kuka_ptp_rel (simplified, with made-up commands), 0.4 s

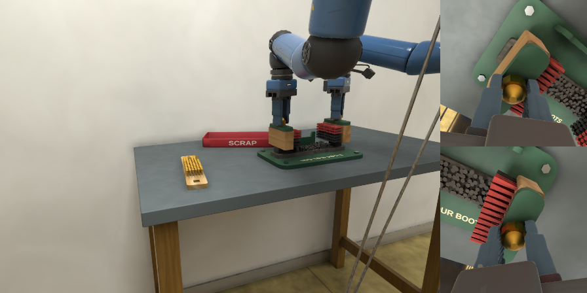R joints -15 9 97 0 -106 -19, 473 -107 951, 0 0 -100, 57 -82 0, 27. L joints -16 9 97 0 -106 40, 473 106 950, 0 0 -100, 42 -91 0, 27. Torso joints 812. Base. Camera -257 553 1083, 92 -31 -25, -33 -94 -3

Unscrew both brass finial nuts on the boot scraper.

R: PTP_REL {A1 0.01, A2 -0.06, A3 0.10, A4 -0.09, A5 -0.03, A6 -47.59}
R: GRIP(15.8)
L: PTP_REL {A1 -0.02, A2 0.04, A3 -0.02, A4 -0.03, A5 -0.03, A6 48.13}
L: GRIP(15.8)
